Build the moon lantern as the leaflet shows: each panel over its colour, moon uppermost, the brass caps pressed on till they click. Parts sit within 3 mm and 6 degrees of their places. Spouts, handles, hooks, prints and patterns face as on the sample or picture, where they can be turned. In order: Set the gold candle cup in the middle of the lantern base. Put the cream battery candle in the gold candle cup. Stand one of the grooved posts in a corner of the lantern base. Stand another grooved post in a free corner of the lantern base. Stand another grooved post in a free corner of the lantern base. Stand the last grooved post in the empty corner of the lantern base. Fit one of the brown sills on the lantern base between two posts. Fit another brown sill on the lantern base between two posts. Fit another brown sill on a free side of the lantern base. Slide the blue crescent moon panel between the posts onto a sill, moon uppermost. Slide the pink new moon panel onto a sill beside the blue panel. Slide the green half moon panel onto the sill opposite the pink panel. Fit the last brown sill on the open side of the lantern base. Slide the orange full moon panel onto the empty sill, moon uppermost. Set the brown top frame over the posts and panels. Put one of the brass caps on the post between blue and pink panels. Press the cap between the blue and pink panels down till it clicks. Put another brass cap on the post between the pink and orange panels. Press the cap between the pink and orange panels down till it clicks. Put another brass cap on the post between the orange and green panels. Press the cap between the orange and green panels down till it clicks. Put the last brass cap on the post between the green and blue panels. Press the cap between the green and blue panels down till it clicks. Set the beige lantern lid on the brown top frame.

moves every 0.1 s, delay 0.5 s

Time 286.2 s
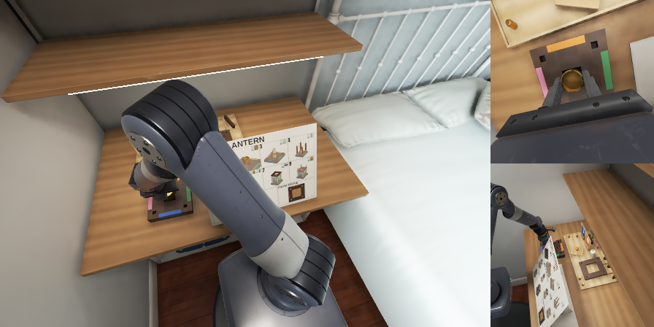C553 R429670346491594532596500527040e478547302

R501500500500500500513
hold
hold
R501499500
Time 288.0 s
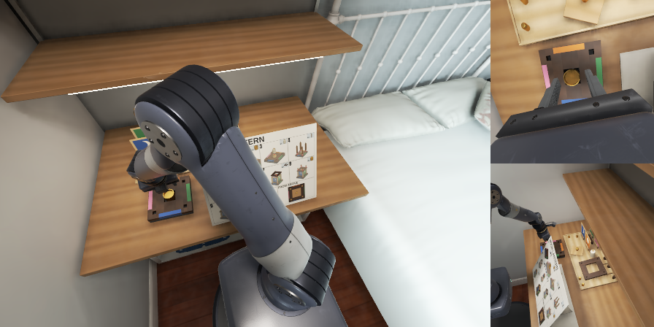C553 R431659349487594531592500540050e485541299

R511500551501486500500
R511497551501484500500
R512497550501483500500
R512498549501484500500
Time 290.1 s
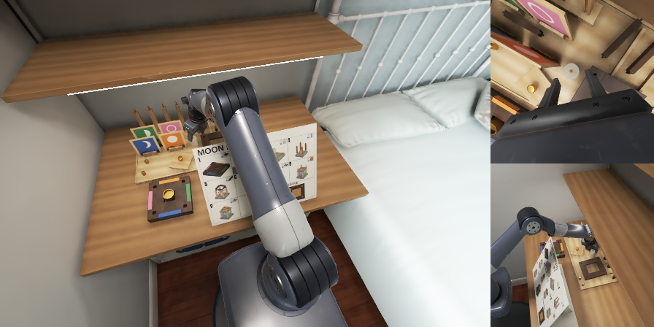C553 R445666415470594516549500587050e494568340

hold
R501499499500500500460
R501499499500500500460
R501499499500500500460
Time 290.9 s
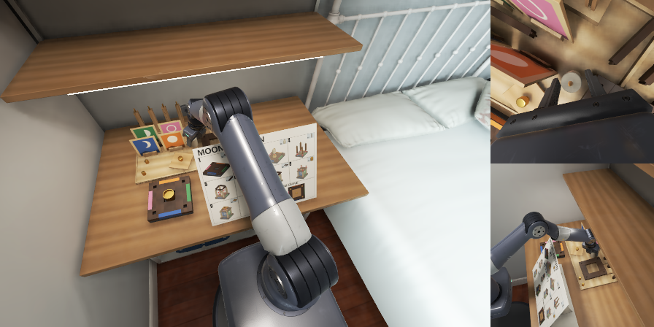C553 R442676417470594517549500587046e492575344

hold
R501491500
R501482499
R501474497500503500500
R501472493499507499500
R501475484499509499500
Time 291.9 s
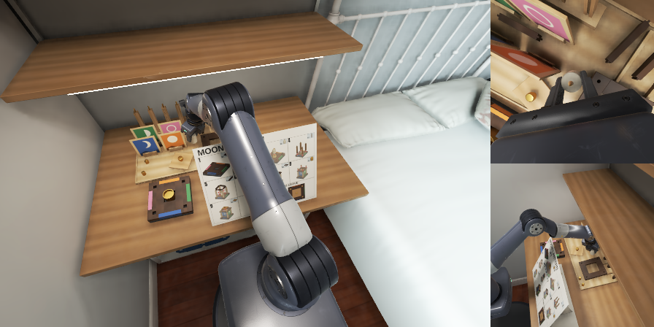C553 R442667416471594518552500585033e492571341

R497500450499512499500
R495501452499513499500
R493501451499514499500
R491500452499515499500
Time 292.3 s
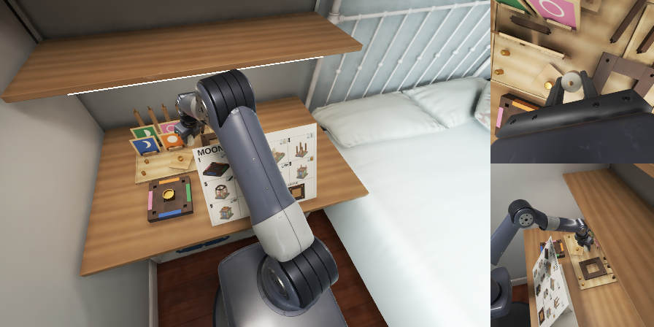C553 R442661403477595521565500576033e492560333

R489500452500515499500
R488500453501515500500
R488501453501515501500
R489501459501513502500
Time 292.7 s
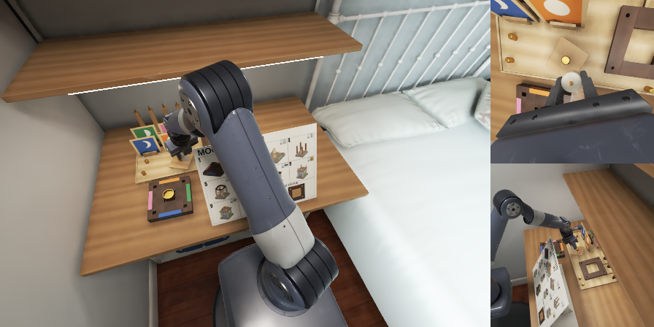C553 R440661382483596524579499562033e490550320

R489501465502511502500
R492500473502508502500
R495500482501505502500
R498500491
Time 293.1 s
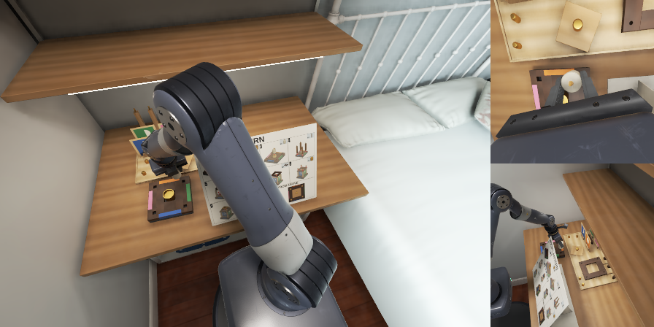C553 R434662361489595528591498542033e486545309

hold
hold
hold
R501503500501500500500
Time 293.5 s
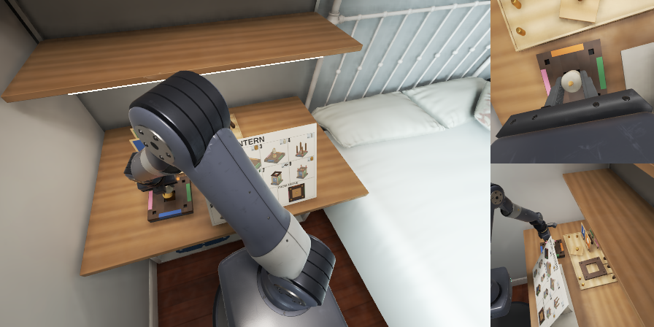C553 R430662347491594532596499529033e482543300

R502507500
R502509500
R501509500
R501509500
R501508500
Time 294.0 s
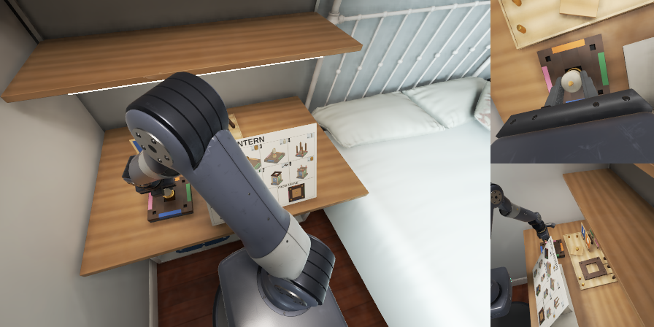C553 R429662346491594532596500528033e482543299

R501505500
hold
hold
R501500500500500500514
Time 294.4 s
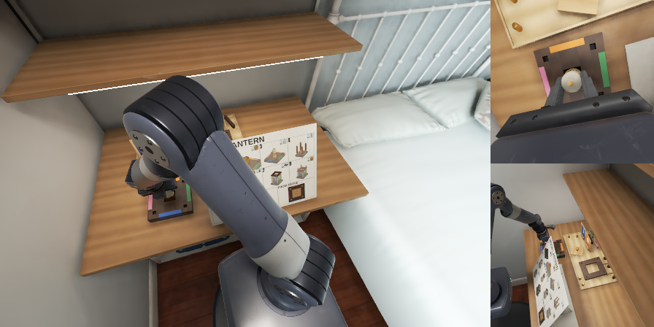C553 R430666346491594533596499528033e479545300

hold
hold
hold
hold
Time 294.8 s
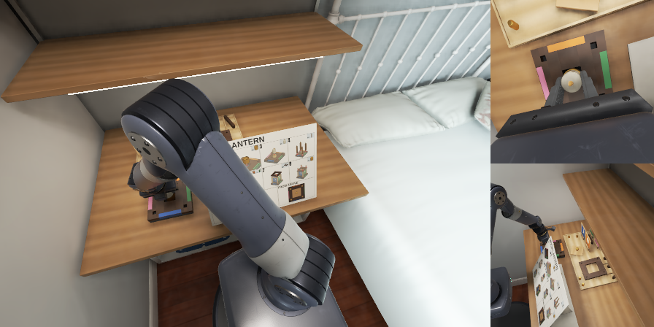C553 R430669346491594533596499528033e478546301

hold
R501491497
R502483495
R502476494501500501500
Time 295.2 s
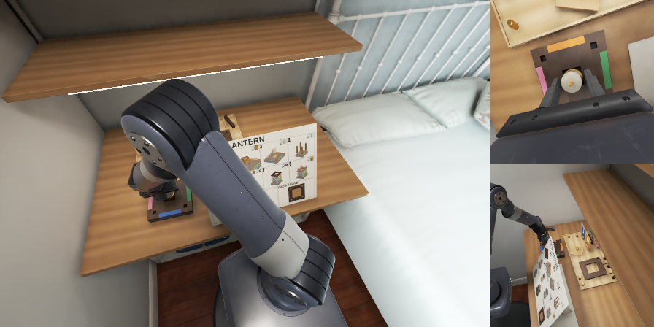C553 R430669346491594533596499528047e478546301

R502473495502500501487
R501474501503500501500
R498478511504500502500
R495484524506500502500
R493490535507500502500
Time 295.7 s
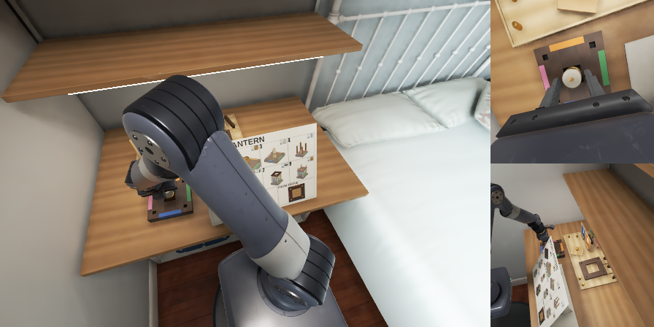C553 R430665345491594533596499528047e480544299

R490496544507500502500
R490500548506500502500
R490501550506500502500
R490500550507500502500
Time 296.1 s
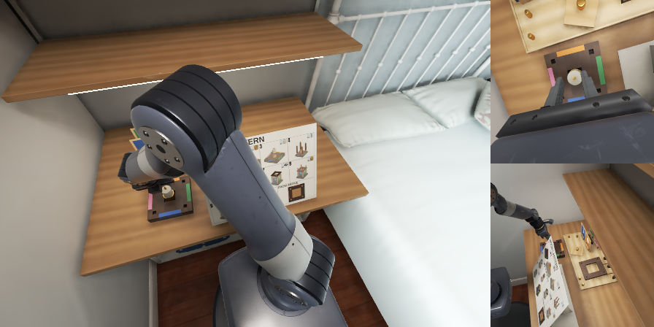C553 R429654347489592539596500528034e486539296

R490498551508500503500
R491494550508500503500
R491491550509500503500
R491489550509500503500
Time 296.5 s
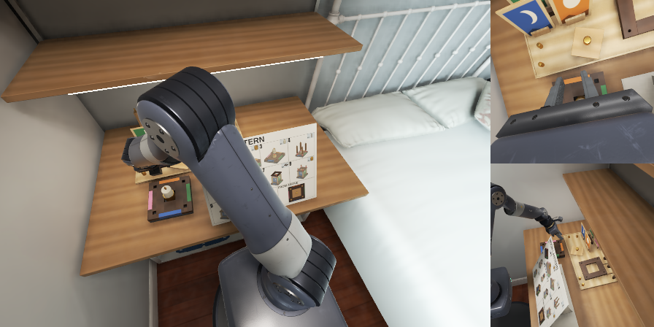C553 R425653367486587547596500528034e484543302

R491489550509500503500
R492488550509500503500
R491488550509500503500
R492489548509500503500
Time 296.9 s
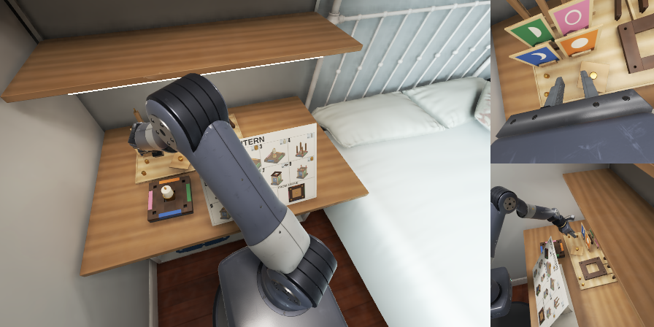C553 R421651389484581556596500528034e480550312

R493490545509500503500
R494490538508500502500
R496491529506500502500
R498494519504500501500
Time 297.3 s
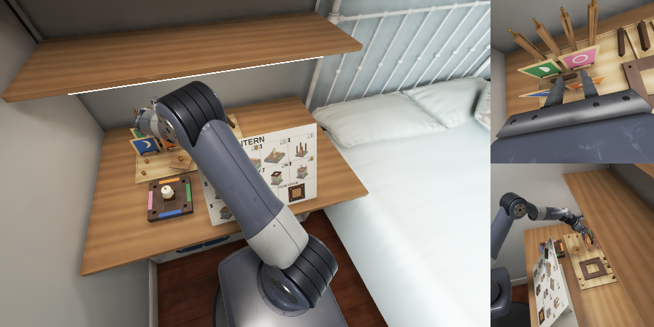C553 R417647411481572566596500528034e478559321

R500496509
hold
hold
hold
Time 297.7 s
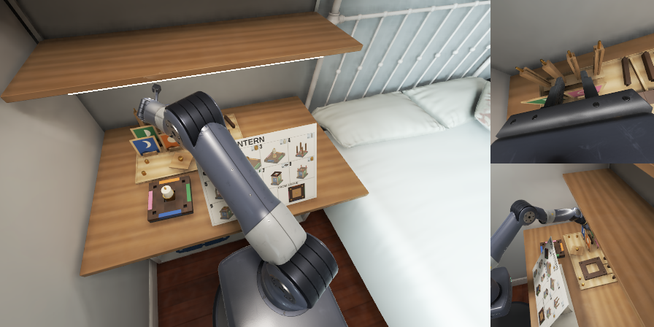C553 R413643430479564574596500527034e477569329

R500502505500501501500
R499507512
R498512517
R497513518
R497511516
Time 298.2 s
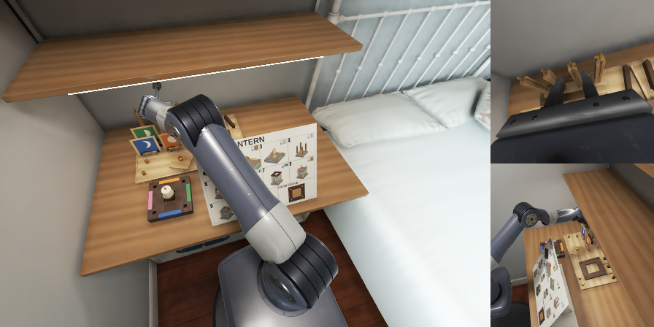C553 R413642433479562576596499527034e476572331

R498508511
R499504506
hold
hold
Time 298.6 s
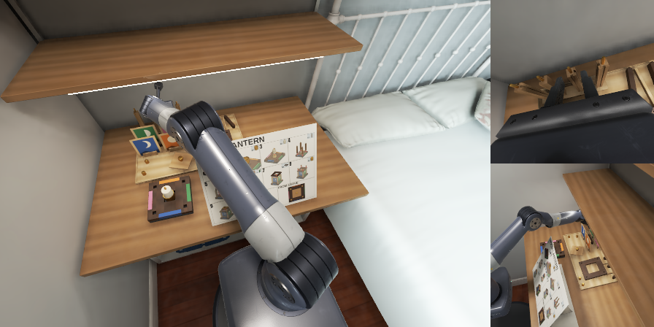C553 R412646439479562576596500527034e475578334

R502499499500500500466
hold
hold
hold
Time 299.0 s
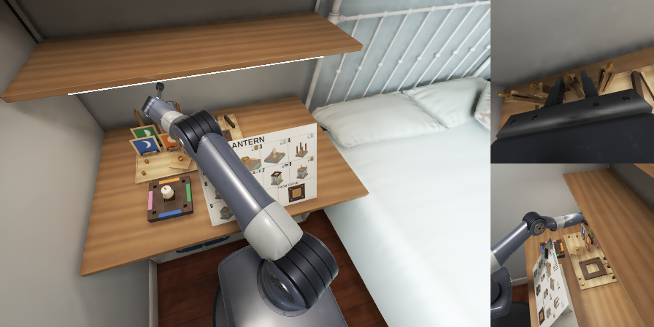C553 R411650444479562576596500527034e474587337

hold
hold
hold
hold
R501490499
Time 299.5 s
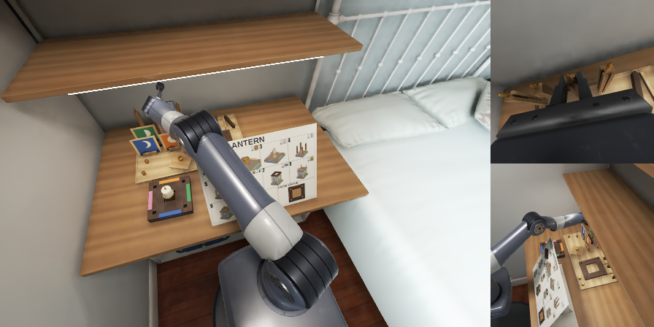C553 R411650444479562576596500527018e474587337

R501482499
R500480499500499500500
R499483498499496500500
R497486495498493500500
R494487492497489500500
R489489487497486500500
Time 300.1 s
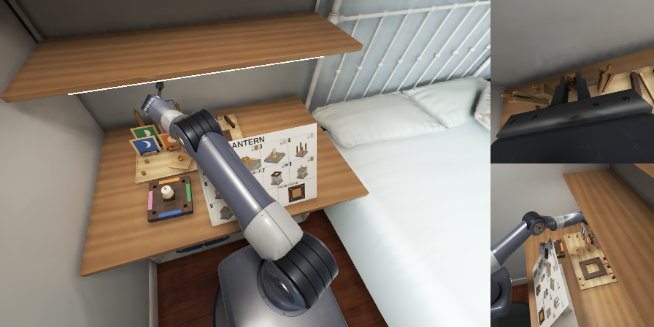C553 R411647444479562576596500527017e474586337

R483490482498485500500
R475490476499485503500
R468489472500484507500
R467486473502486511500
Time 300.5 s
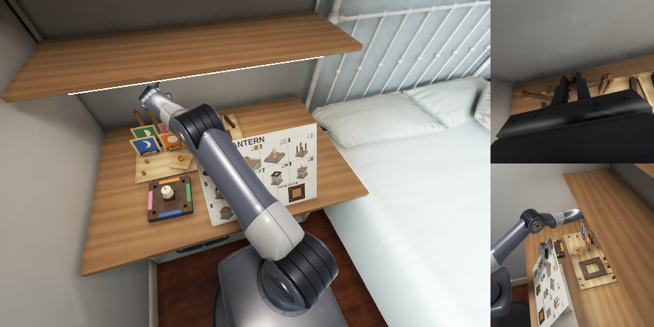C553 R409641442474563573594500534017e476581336

R468484476504488513500
R467483477505492514500
R467484475506495513500
R472486472505498511500
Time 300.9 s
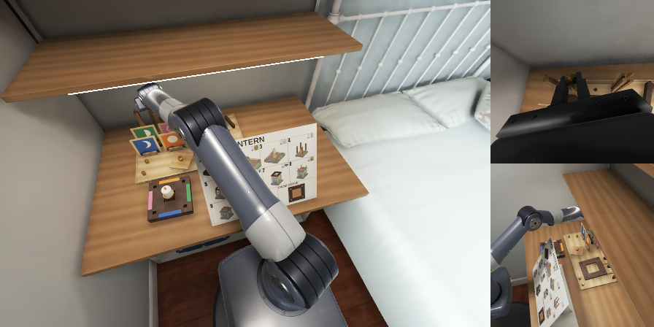C553 R400637434456564563584504554017e477576334

R477488468503499509500
R483491466502500507500
R487493466501501505500
R491494464501502504500
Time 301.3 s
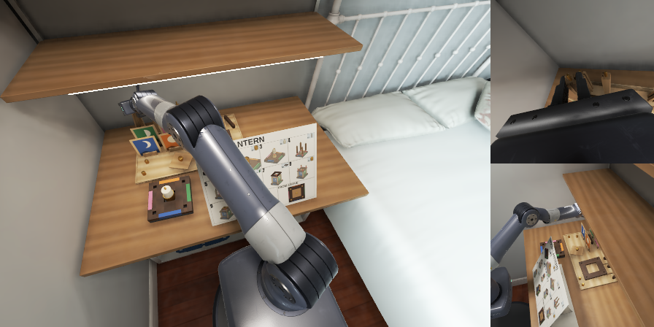C553 R385631423436550558573515567017e476573331

R496496463502504503500
R501498463502505501500
R507501465502506498500
R514504468500507497500
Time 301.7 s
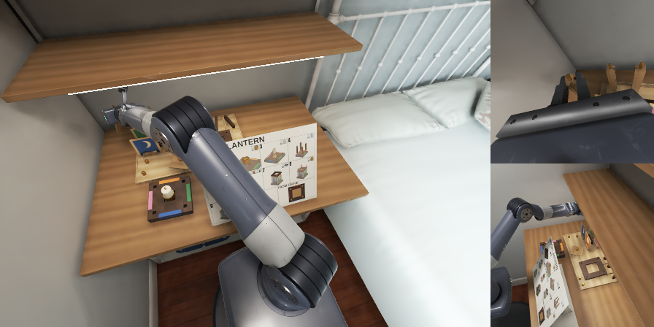C553 R375626410430539560570520568017e472568324

R521509470498508497500
R529513470496510495500
R536515467495512493500
R539515465495512491500
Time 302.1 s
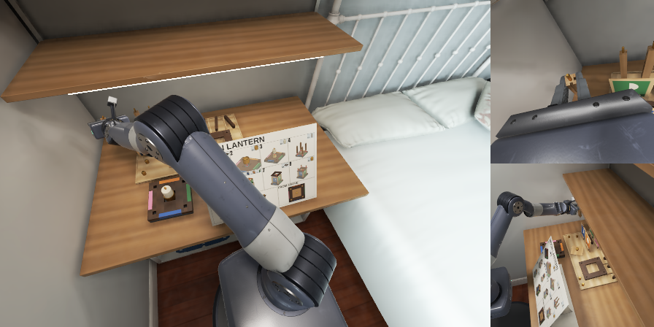C553 R373625394433535565573521565017e471561315

R540515465495512491500
R541515463495512490500
R540513464495512490500
R537511468495511491500
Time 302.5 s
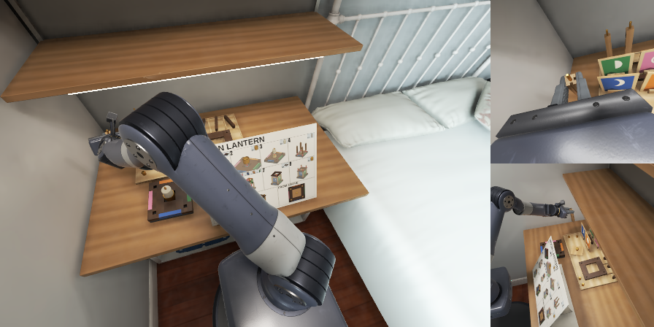C553 R383630380444542572583518554017e472554306

R533510471496510492500
R524507479497507495500
R517505485497505497500
R508502493
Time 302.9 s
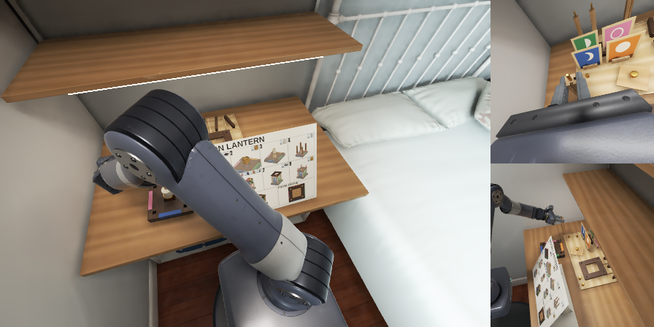C553 R400637364464553577593508537017e475547296

hold
R500499500500500500500
hold
R501499501
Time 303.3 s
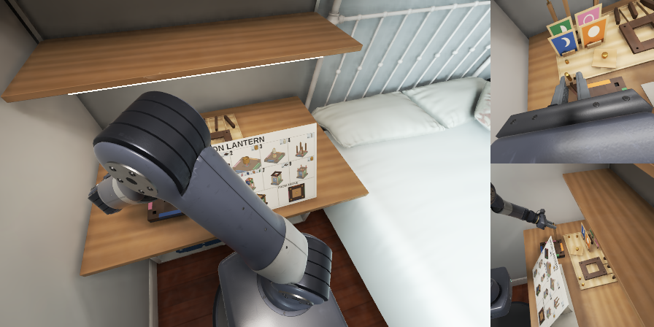C553 R412641353480560577597501525017e477543290

R499500506500500500500
R497501512
R496502513500500499500
R497502511
R498503508
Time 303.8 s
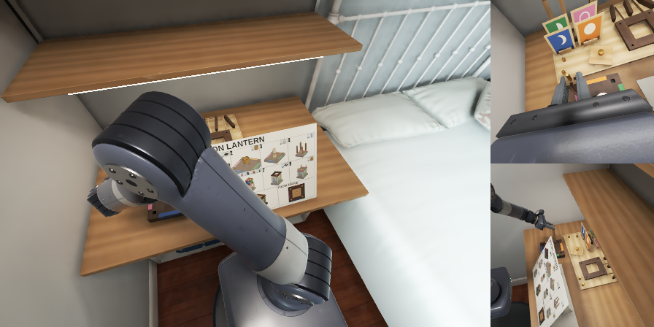C553 R413641352482562577597500523017e477543289

R499505504
R500505501
R501505500
R501505500499500500500
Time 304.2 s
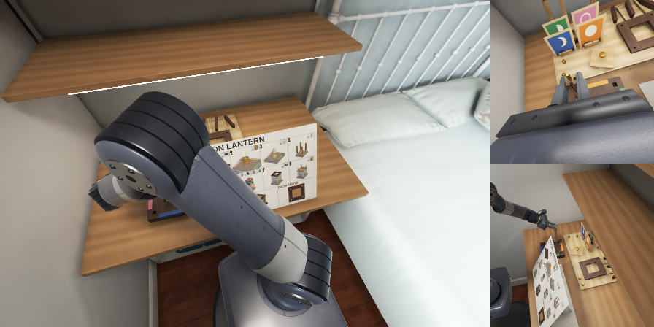C553 R412642356482562577597499523017e476544291

R501505500
hold
hold
hold
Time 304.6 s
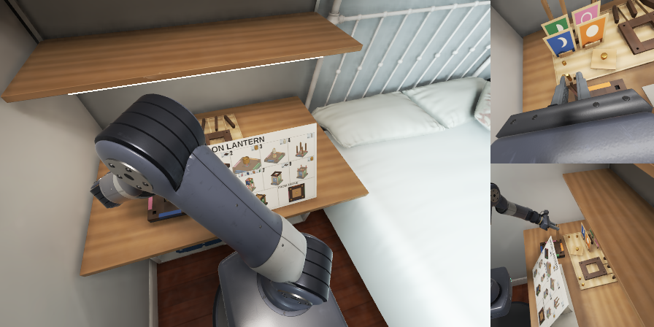C553 R411644358482562577597499523017e474546292

R501505500
R501509501
R501510501
R501510501
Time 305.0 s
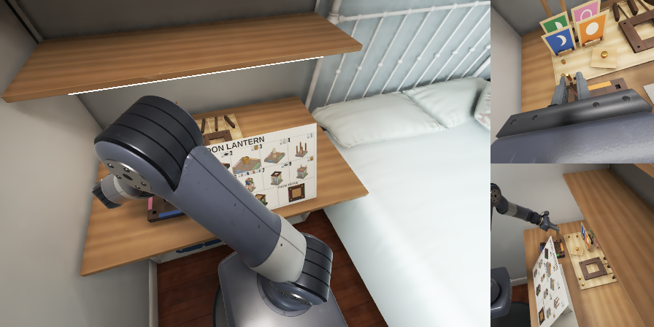C553 R411646359483562576597499523017e473547293

R501509501
hold
hold
R501503501
R501500500500500501513
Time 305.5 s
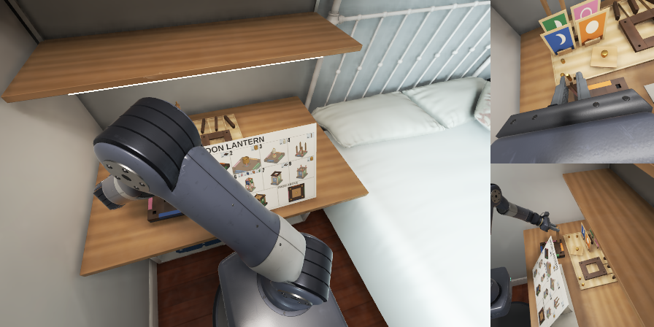C552 R411648359483562576597499523017e472548294

R501499500
hold
hold
hold
hold
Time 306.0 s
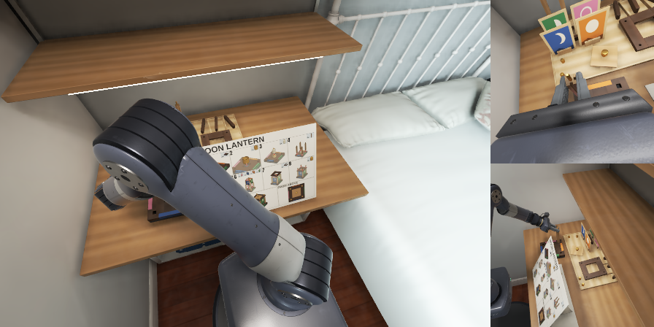C552 R411648359483562576597499523017e472548294

R503493494
R504486489
R504481485
R505479485501502502504
R503476491503505505500
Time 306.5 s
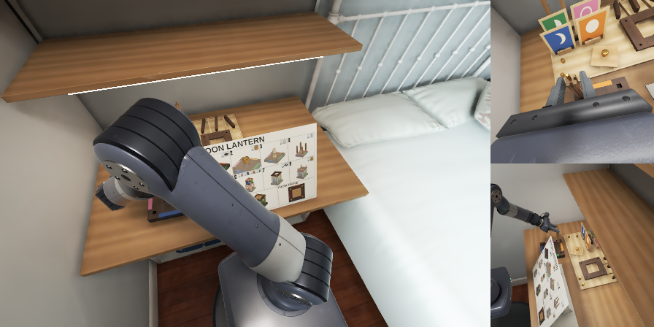C553 R411648359482562576597500523030e472548293

R499475499504507508500
R493474512506505510500
R487475523507500511500
R482480533507494511500
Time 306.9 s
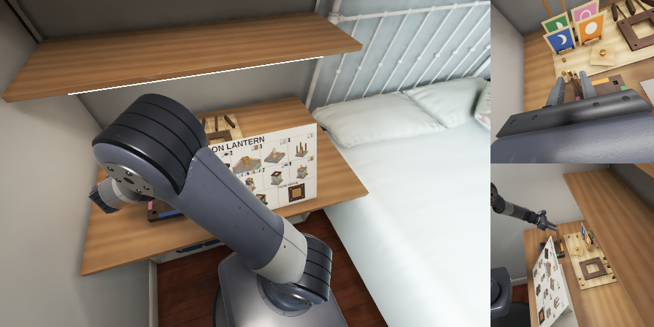C553 R412642354482562577597500523031e476545290

R478484538507489511500
R477488539506487511500
R476490538505485510500
R476492537504484509500
